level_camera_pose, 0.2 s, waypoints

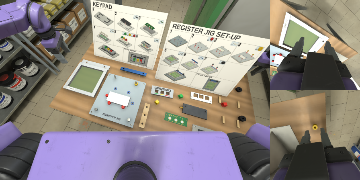R 663 510 365, 1 100 -1, 96 -1 -28, 36. L -375 435 417, 0 100 0, -8 0 100, 68. Base. Head 0 64. Camera 1447, 0 90 44, 100 0 0
R666627341501600499596499472036 L406609354500600500492500600068 B500500500 E500500

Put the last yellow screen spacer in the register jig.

R666630341500600500596500471036
